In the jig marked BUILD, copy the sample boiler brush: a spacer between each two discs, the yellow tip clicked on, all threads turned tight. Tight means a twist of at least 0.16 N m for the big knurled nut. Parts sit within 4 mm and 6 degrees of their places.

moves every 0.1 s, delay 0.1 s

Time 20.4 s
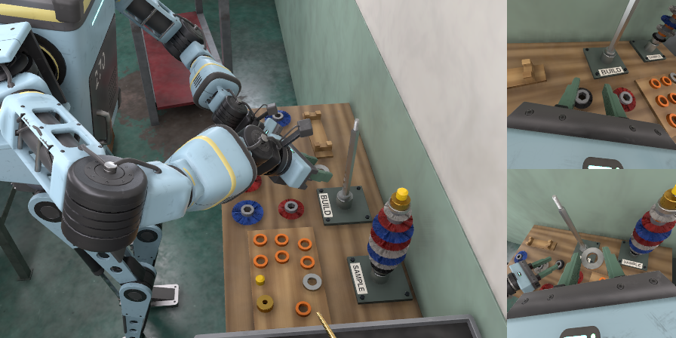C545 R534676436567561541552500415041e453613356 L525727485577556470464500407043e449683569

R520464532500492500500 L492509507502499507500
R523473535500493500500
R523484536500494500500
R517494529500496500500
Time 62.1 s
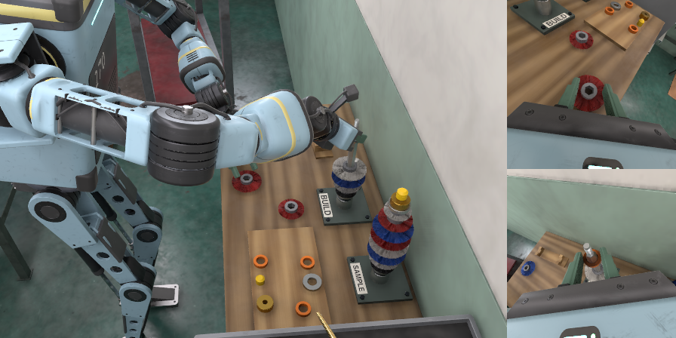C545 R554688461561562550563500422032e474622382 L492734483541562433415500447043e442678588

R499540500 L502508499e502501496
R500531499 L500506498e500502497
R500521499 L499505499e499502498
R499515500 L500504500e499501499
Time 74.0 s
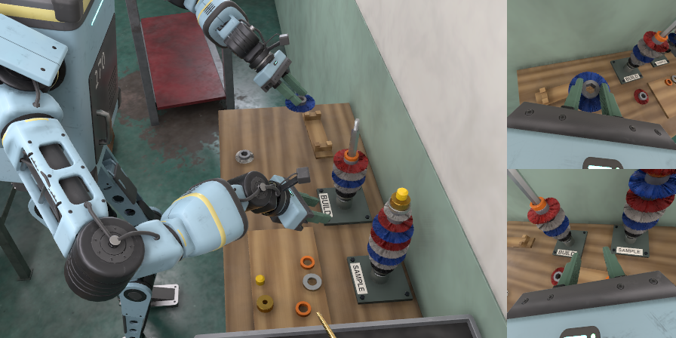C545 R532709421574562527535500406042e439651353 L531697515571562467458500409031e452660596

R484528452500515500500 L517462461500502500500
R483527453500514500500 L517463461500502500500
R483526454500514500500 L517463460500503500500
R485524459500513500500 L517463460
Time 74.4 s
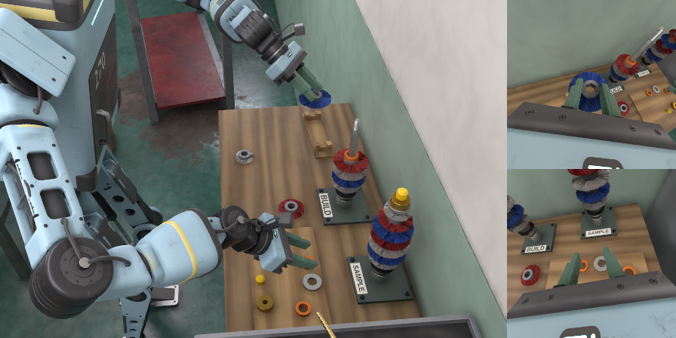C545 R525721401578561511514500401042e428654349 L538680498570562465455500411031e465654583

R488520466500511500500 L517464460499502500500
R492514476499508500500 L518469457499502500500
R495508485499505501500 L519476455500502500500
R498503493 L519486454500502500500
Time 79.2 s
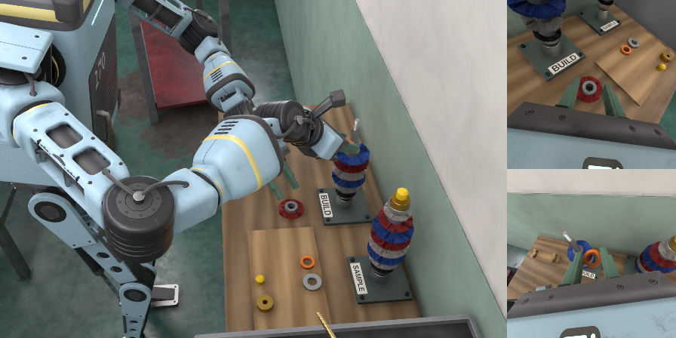C545 R548669447566562543555500416032e461634365 L519729461552561441425500434042e460675561

R515489539500491499500
R512497529500494499500
R507499518500496500500
R503500508
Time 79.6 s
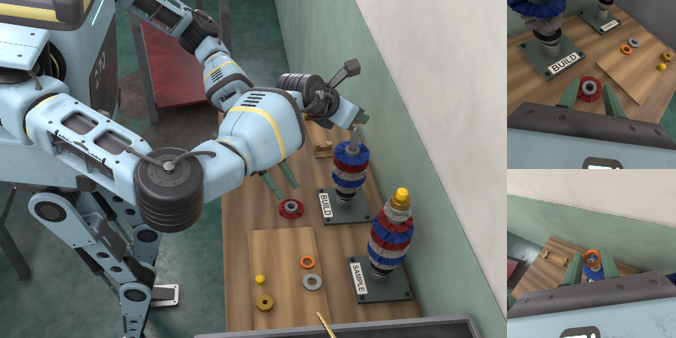C545 R553666460561562549563500422032e468633375 L519729461552562441425500434042e460675561

hold
hold
R501505502 L501502499
R503512505 L502504498
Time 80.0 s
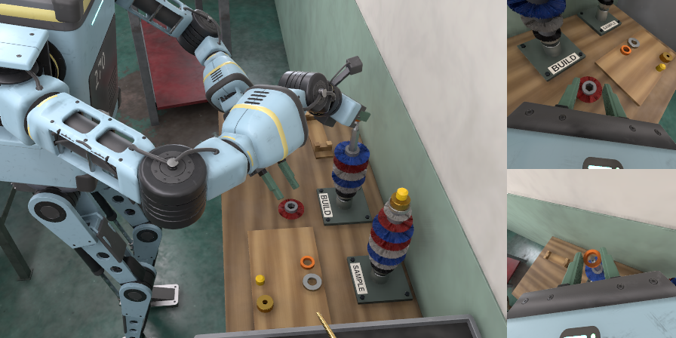C545 R553667461561562550563500422032e469633376 L519729461552562441425500434042e460675561

R503521504 L503507496
R502527501 L504509494
R500531500 L504511494
R499534500 L504512495
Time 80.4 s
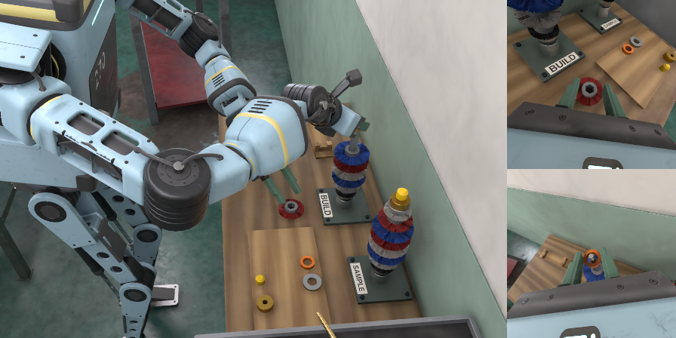C545 R554677462561562550563500422032e469638378 L520733459552562441425500434042e460676557

R499531500 L503511497e496506491
R500527500 L502509498
R500520500 L500507499
R500514500 L500505500
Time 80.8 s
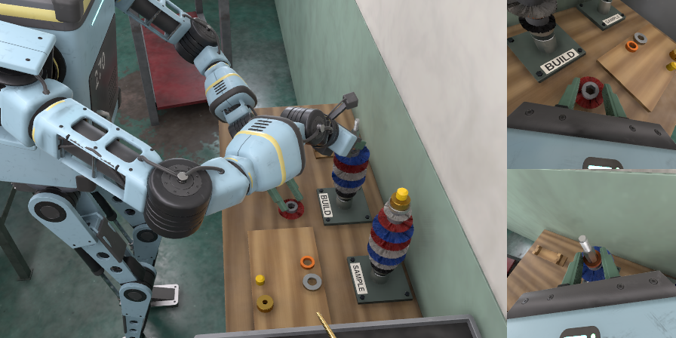C545 R554689462561562550563500422032e468644379 L521737458552562441425500434042e458678554

R500507500 L500503500
hold
hold
R500503500500500500510 L500500501500500500460
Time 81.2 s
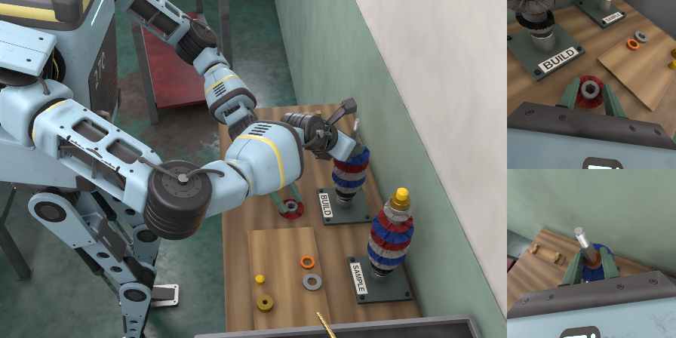C545 R554690462561561550563500422032e468645380 L521738457552562441425500434042e458678553

L500500501500500500460
L501500500500500500464
hold
R499498500 L500499500
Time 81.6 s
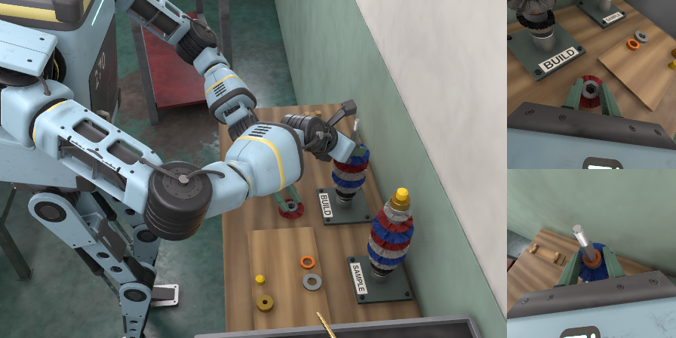C545 R554691462561561550563500422042e468645380 L521738458552561441425500434031e458678554

R494497496 L500494500
R488495490 L500487501
R479492481 L501476506500499500500
R472492475 L502467512500498500500
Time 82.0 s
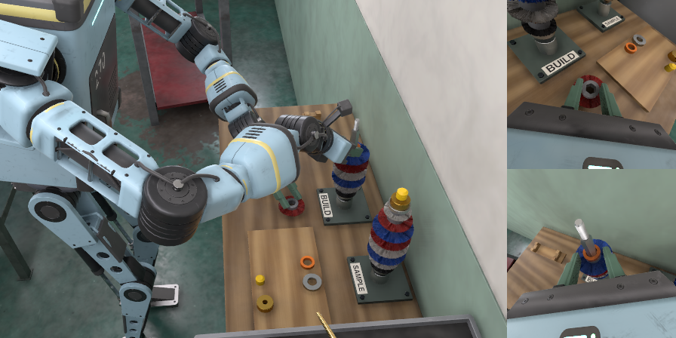C545 R549689458561561550563500422042e464644374 L521732459552562441425500434031e460676557

R472502471 L505463523500497500500
R476515469 L505463531500496501500
R481529467 L508461532500495500500
R484536465 L509458526500495500500e503483525
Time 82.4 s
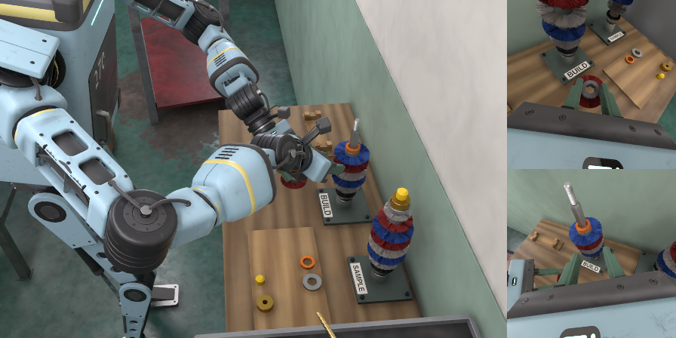C545 R538694444562561550563500422042e454645362 L524716470556562444429500429031e462669570

R483541464 L510456515500495500500
R483541464 L512453504500494500500
R484542464e485499488 L513452493500494500500
R485541464e490495491 L512453485500495500500
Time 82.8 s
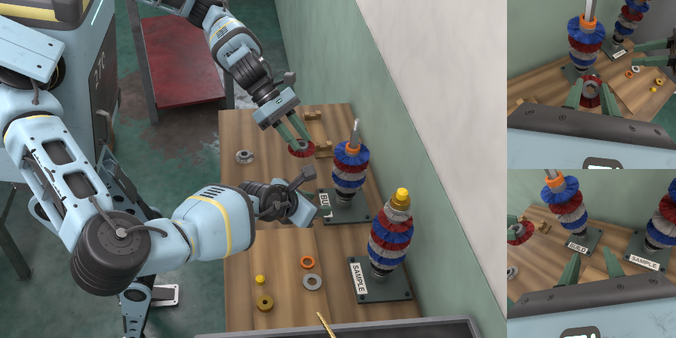C545 R531712429561561550563500422042e445647355 L528696473560562449436500424031e466661572

R485538466 L512453481500495500500
R485535469 L513454481500495500500
R489527477 L513455482500494500500
R494517486 L515457484500494500500
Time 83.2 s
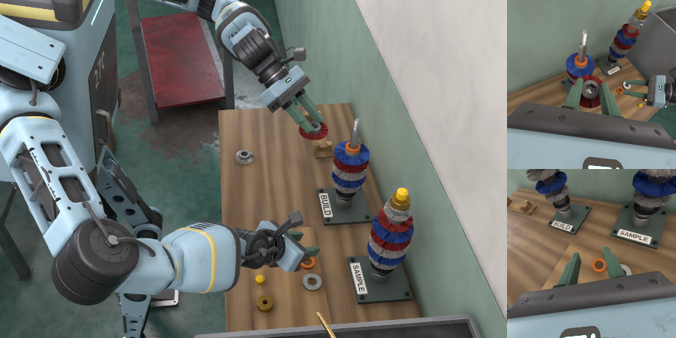C545 R526727416561561550563500422042e441648353 L534676465564562454442500419031e474651563

R497508494 L521464487500495500500
L527475492500496500500
L534485497500496500500
L536493500500497500500
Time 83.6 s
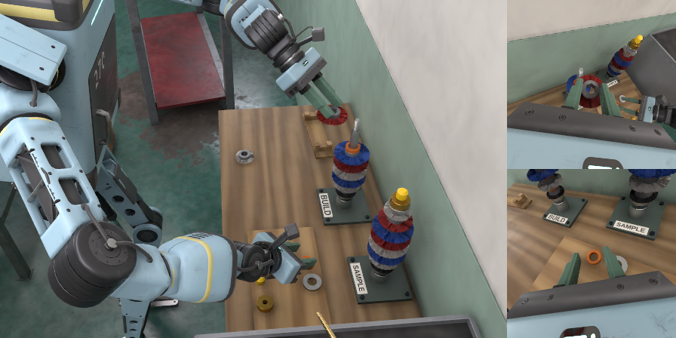C545 R525729414561561550563500422042e440648353 L545664461567562459448500415031e478643553

L528499502500498500500
L518500502
R500499500 L509500501
L502500500
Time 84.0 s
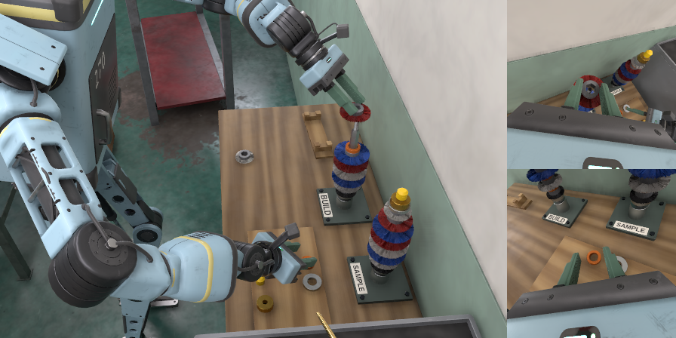C545 R525728414561561550563500422042e440648353 L554664462568562460449500414031e479641550

hold
hold
R501502501 L501505498
R502504502 L502510496500501500500
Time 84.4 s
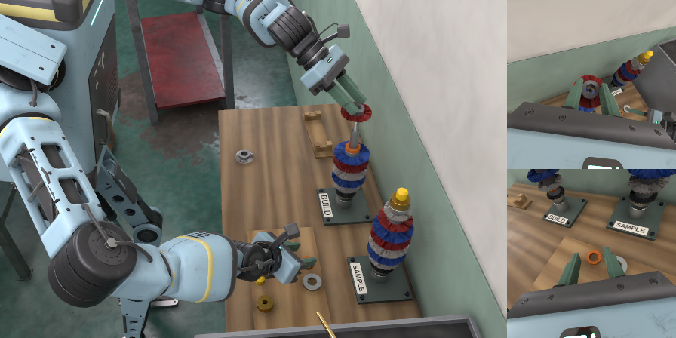C545 R525729415562561550563500422042e440648353 L554664462568562460449500414031e479641549

R503508503 L502518496
R505510504 L502524498500501499500
R505511505 L501529500
R504511504499500500500 L500529500
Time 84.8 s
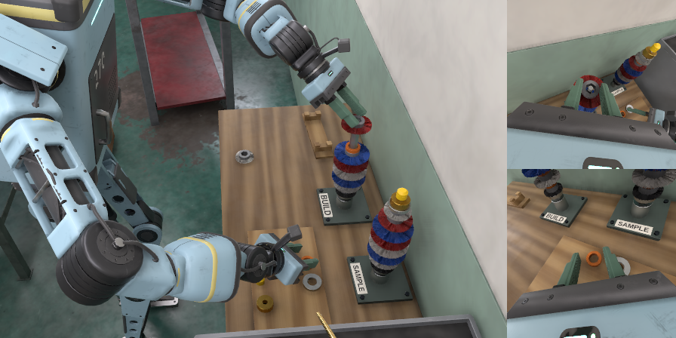C545 R527733416561561550563500422042e442651356 L555674460567561459448500415031e478646548

R502511503 L499528500
R502510501 L499525500
R501508500 L500519500
R500506500 L500513500
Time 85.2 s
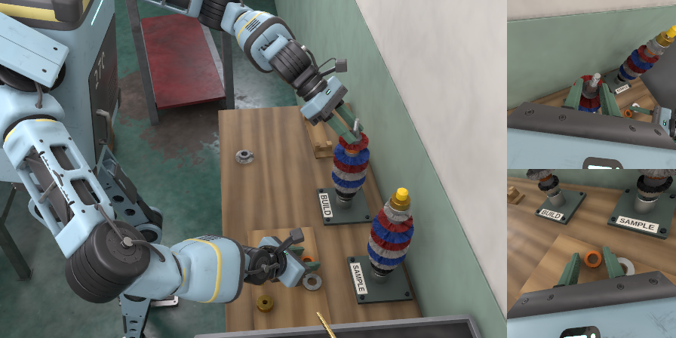C545 R528737417561562549563500422042e444654358 L555685460568561459448500415031e476651547

L500507500
hold
L499502500500500501500
R500501500500500500460 L500502500500500501512
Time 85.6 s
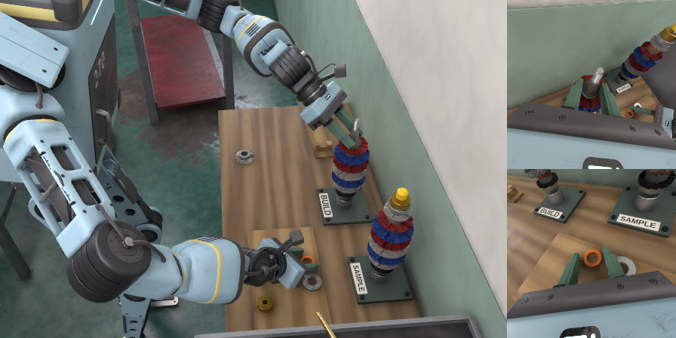C545 R528737417561562549563500422042e444655358 L555686460568561459448500415031e476652547

R500500500500500500460
R501500500500500500462 L500501500
R501499500
R500499500 L499499501
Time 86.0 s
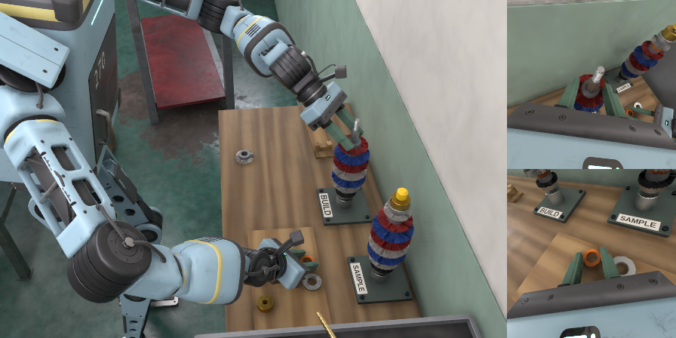C545 R528738417561562549563500422032e444655358 L555687460567562459448500415043e476652547

R500494500 L495497503
R500486501 L488495507
R502473504 L477492515e495508525
R505462508 L468491521
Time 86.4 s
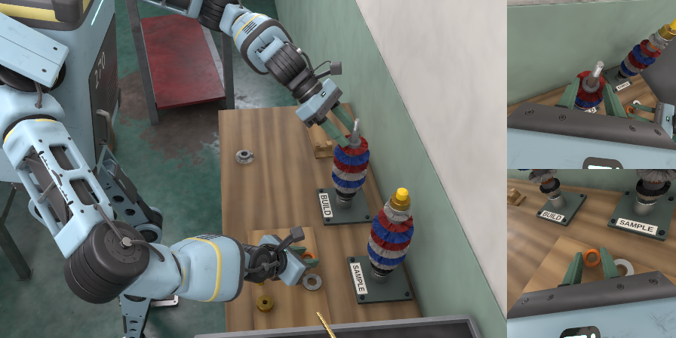C545 R528731418562561549563500422032e443651356 L549684464567562459448500415043e475653553

R509457515 L464499525500498500500
R513455521 L463510526500497500500
R514455523 L464524526500496500500
R514454524 L465530526500495500500
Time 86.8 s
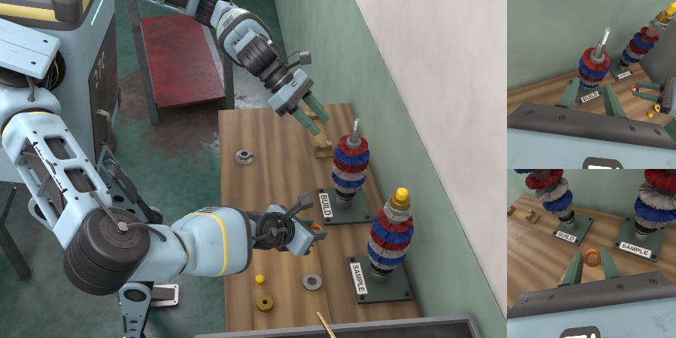C545 R533712425562562549563500422032e448641355 L533688475569561461451500413043e469660568

R513455524 L464533526500494500500
R514455524 L464533526500494500500
R514455523 L464533526500495500500
R514455523 L465533527500495500500
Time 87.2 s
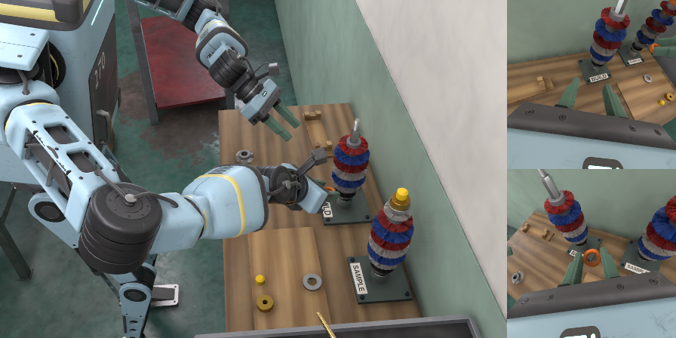C545 R539693435561562549563500422032e454631358 L518702486572561467458500409043e458669578

R514454524 L464534527500494500500
R514454525 L464533527500494500500
R515458526 L464533526501495500500
R517464528 L465533526501495501500
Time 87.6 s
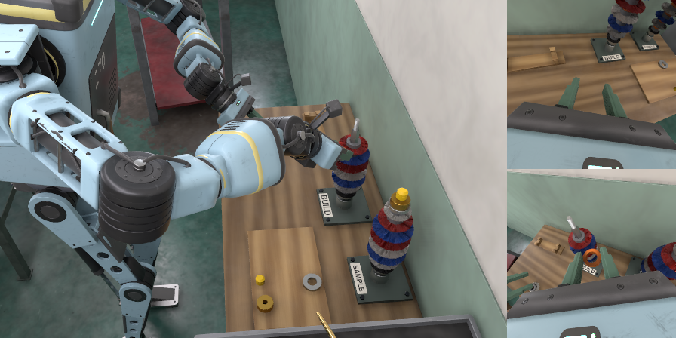C545 R545673446561562549563500422032e461621364 L502716498574561473466500406043e444677587

R519475531 L467531525500495501500
R520485533 L470528523500495500500
R515494526 L478520516500496500500
R510498516 L487512509500498500500
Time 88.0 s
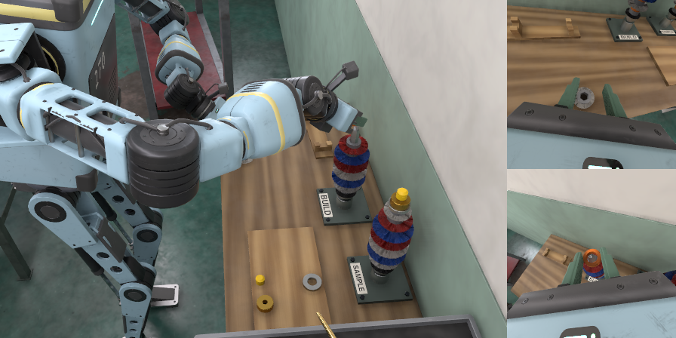C545 R552666459561562549563500422032e469618375 L490728507576562478472500404043e433680593

R505501506 L494506504
R501501502501500500500
hold
hold
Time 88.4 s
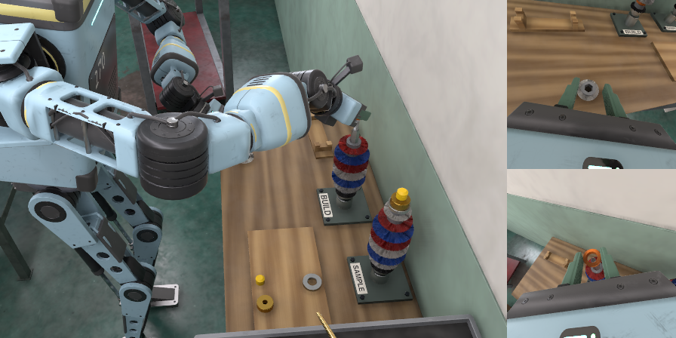C545 R553666461561561550563500422032e470618376 L488729508576562479473500404043e431680593

R501507501 L502502500
R501514502 L504505499
R501524502 L506510498
R501529501 L508514498
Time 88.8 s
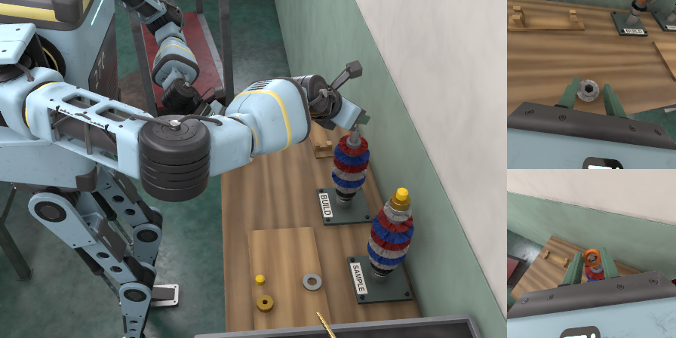C545 R554672461561562550563500422032e471621377 L490731508576562479473500404043e432681592

R500531501 L506515499
R499526500 L504512499
R499520500 L502510499
R500514500 L500507500
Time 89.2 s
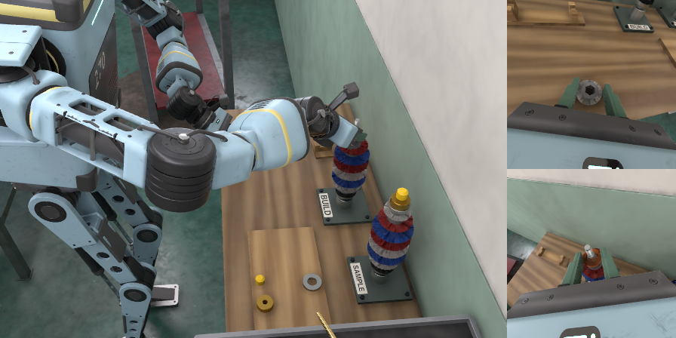C545 R554683461561561550563500422032e471628379 L492737507576562479473500404043e432683590

R500508500 L500504501
L500502501500499500500
hold
R500502500500500500510 L500500499500500500460
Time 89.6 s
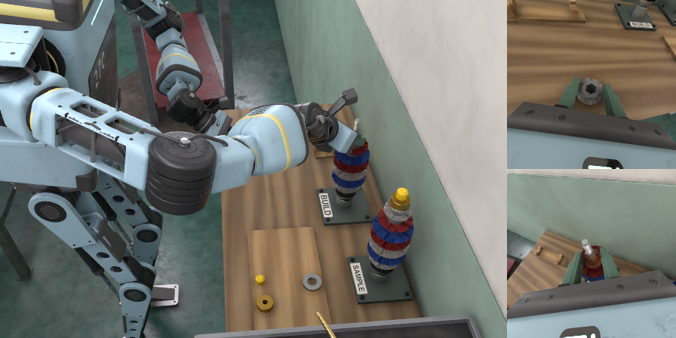C545 R554684461561561550563500422032e471629379 L492738507576562479474500404043e431683590

L501499500500500500460
L500499500500500500463
hold
R499499499 L500499500
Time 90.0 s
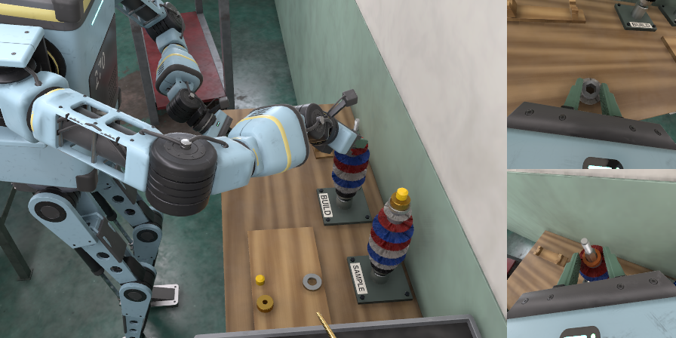C545 R554685461561561550563500422042e471630379 L492738507576562479474500404031e431683590

R495498496 L500494500
R490495491 L502485499
R482492484 L507472495500501500500
R475491478500501500500 L513462491500502500500
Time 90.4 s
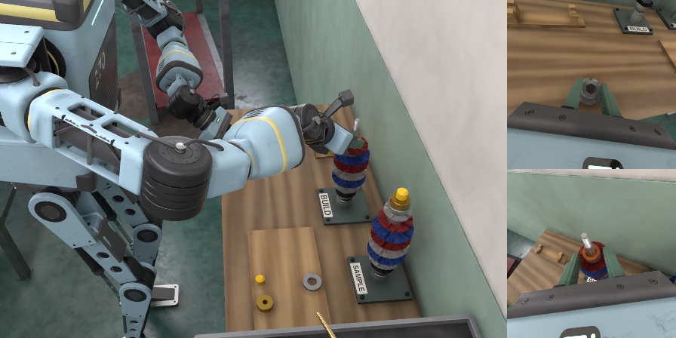C545 R549683458562561550563500422042e468629374 L493731506576562479473500404031e433681591

R475496475500503501500 L521458485500503500500
R479505475500504501509 L527458479500504500500
R485517473500507500500 L531459477500504500500
R489526470500511500500 L531459477500504500500
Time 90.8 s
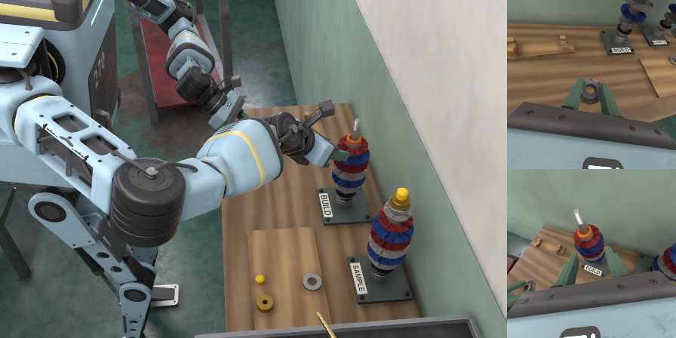C545 R540685447565561545557500418051e459631363 L504713499575561475468500405031e445676587

R489533467500514500500 L531459477500504500500
R489536465500515500500 L531459478500504500500
R488538463500515500500 L531459478500504500500
R488539463500515500500 L531458477500504500500
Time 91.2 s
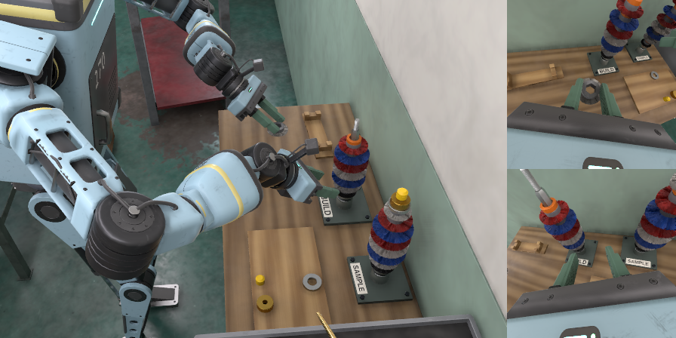C545 R535700432573561530538500408051e450642358 L517696489573562471463500407031e458668579

R488539462499516500500 L530459477500504500500
R488538462499516500500 L530459478500504500500
R487537463500515500500 L531459478499504500500
R488536465500514500500 L531460477499504500500
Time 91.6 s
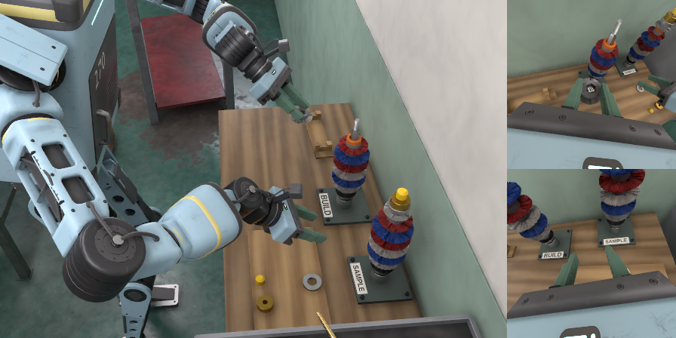C545 R530716416578561513516500401051e441651355 L530678479571562466457500410031e469657570

R489532468500513500500 L533463476500504500500
R491526474500511500500 L535468474500504500500
R494518482500508500500 L537479473500504500500
R496511490500504500500 L535489474500503499500
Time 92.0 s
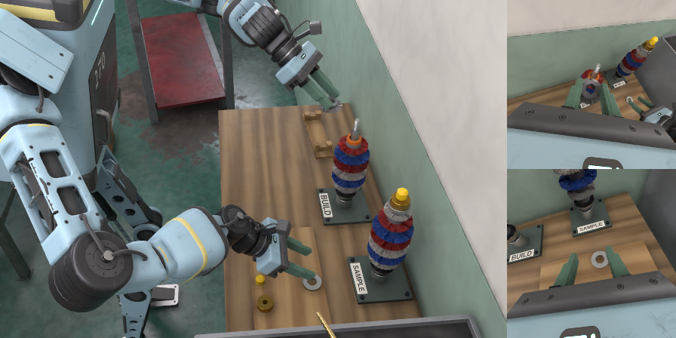C545 R526727404579561500500500400051e437657355 L545665468569562462452500412031e477647557

R498505496500502500500 L527496481500502499500
L517500488
L508502495
hold
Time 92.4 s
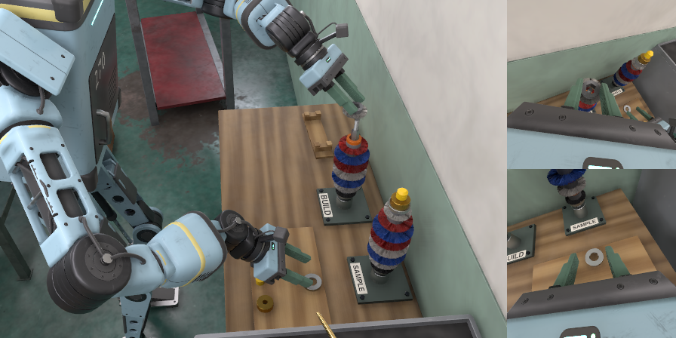C545 R526729403579561499498500400051e436657355 L554664462568562461450500413031e478643549

R500500500
hold
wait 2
R502502500 L502505498500501500500
R504505500 L504511496
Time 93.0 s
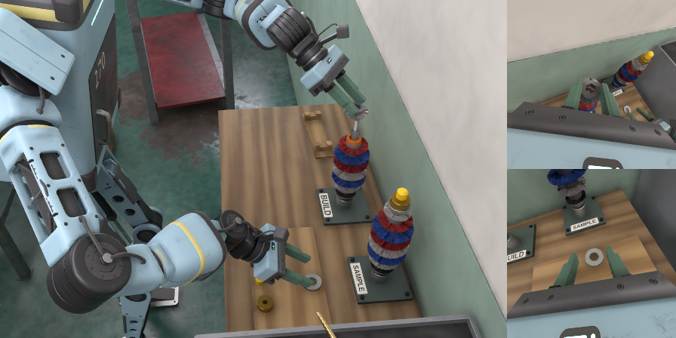C545 R526729403579561499498500400051e436658355 L554664462568561461450500413031e478644549

R507510500e507503506 L503520496
R509514499 L501526498
R507514499 L500527499
R504512500 L500523500
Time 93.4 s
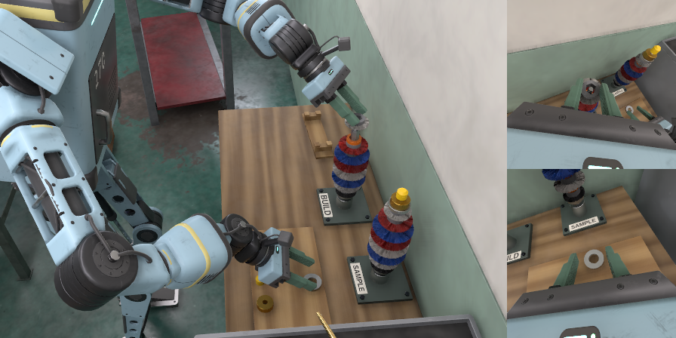C545 R529733403579561499498500400051e439660358 L555673461568562461450500414031e477648547

R502510500 L500518500
R500508500 L500513500
L500507500
hold
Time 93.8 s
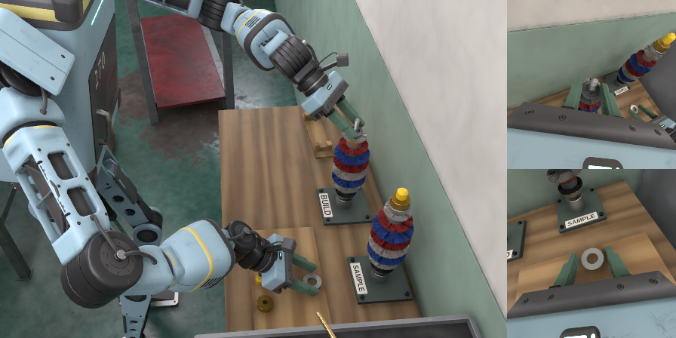C545 R530737403579561499498500400051e439662360 L555680460568562460449500414031e476651547

hold
R500500500499500500460 L500501500500500500511
R500500500499500500460
R500500500500500500460
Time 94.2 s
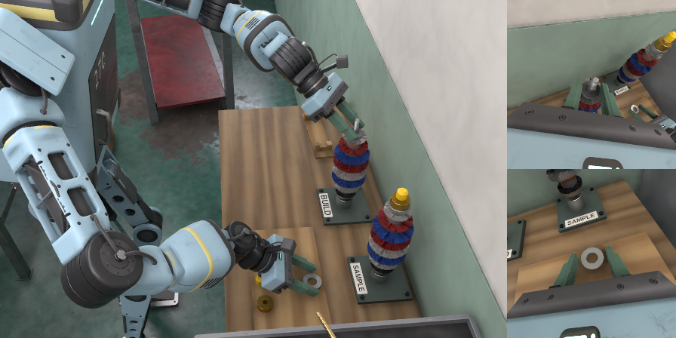C545 R530737403579561498498500400042e439662360 L555680460568561460449500414042e476651547

R500500500500500500490
R501496500500500500490 L497499502
R501489500500500500490 L493497504
R502478503500499500500 L486493509
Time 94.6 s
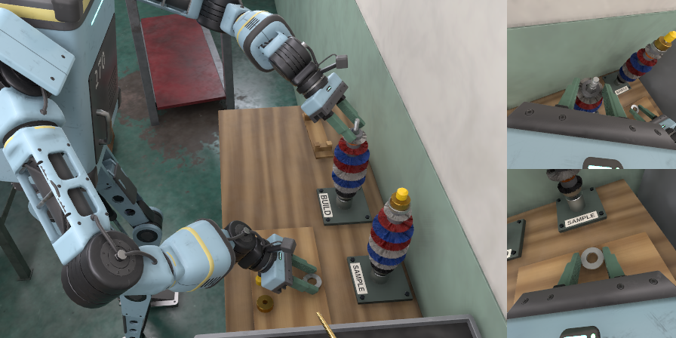C545 R530736403579561498498500400041e439661359 L554680461568562460449500414042e476651548

R503467509500497500500 L476490515
R507459516500493500500 L470490520499501499500e492510532
R511456525500490500500 L469492521498502497500
R513456530500488500500 L471496522496504494500
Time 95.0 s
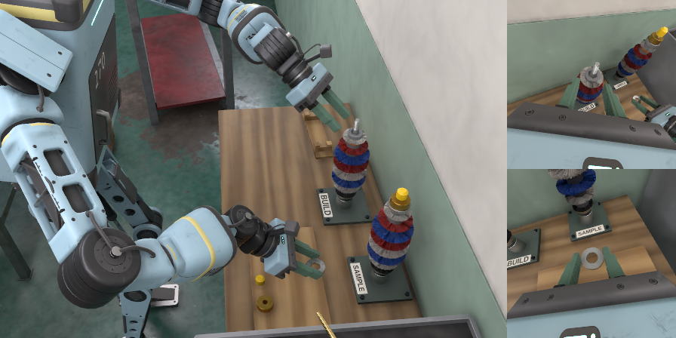C545 R532721408579561504505499400041e442653356 L543676468569560459449500414042e473655561

R514454532501488500500 L472501523494506492500
R513454533501487500500 L472504525493507490500
R513454533500487500500 L471504526492507488500
R514453533500487500500 L472505524492507489500
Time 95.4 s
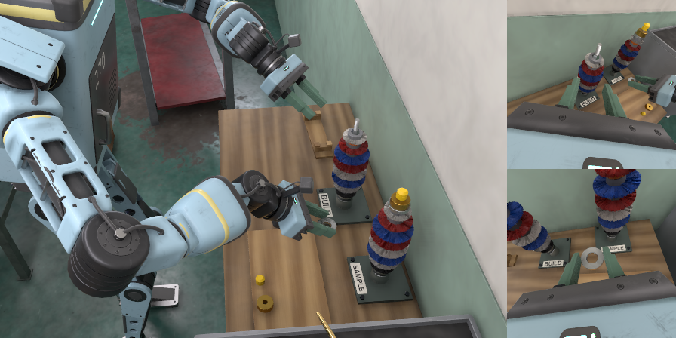C545 R538702422577561519524500403041e448643357 L531676478572547448441500419042e462662580

R513453532500487500500 L477504520492506491500
R513454532500487500500 L484502515494504493500
R513454532500487500500 L489502510497503496500
R514456533500488500500 L494501505498502498500
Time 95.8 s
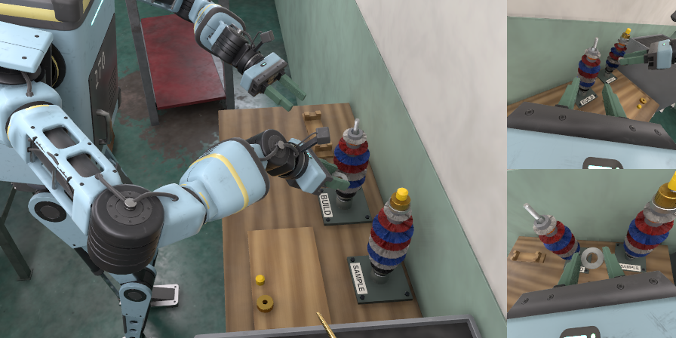C545 R543682436571562533542500409041e456632360 L522678486572532439435500424042e452667590

R515460536500488500500
R515470538501488500500
R516482539501490500500 L500500500
R514493534500493500500
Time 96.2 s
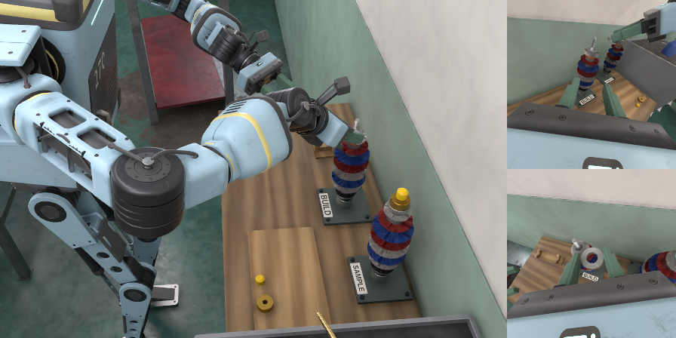C545 R549667451564562546558500418041e466623370 L521678487572531437434500425042e451667591

R510499525500495500500
R505500513
R502500504500499500500
hold
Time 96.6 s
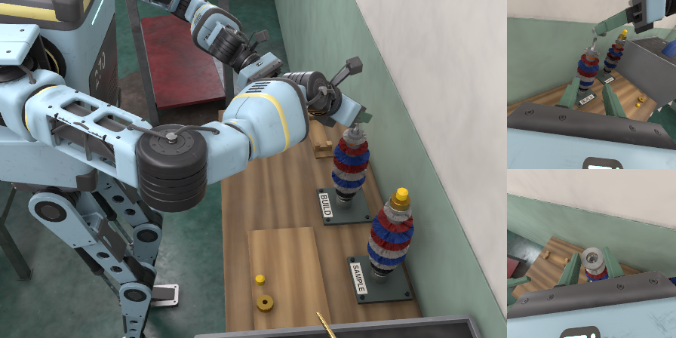C545 R553666460561562549563500422041e470623376 L521678487572531437434500425042e451667591

R500500500
hold
R500504501
R501510503
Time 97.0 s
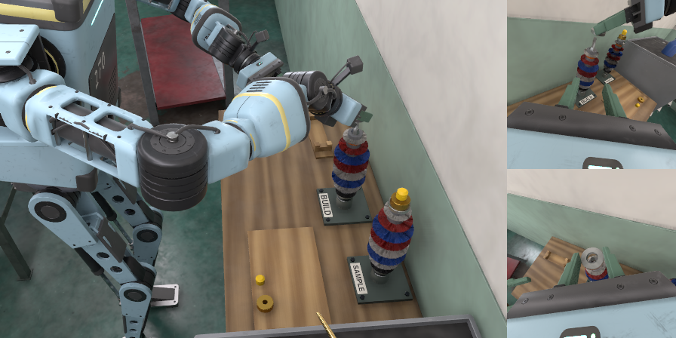C545 R553666461561562549563500422041e470623376 L521678487572531437434500425042e451667591

R502517503
R501524501
R500524500
R500519500
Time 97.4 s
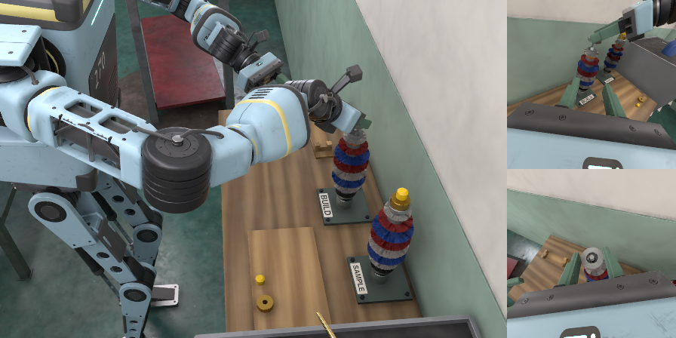C545 R554675461561562549563500422041e470628377 L521678487572531437434500425042e451667591

R500511500500500500510
L500500500
R499502500500500500500
hold
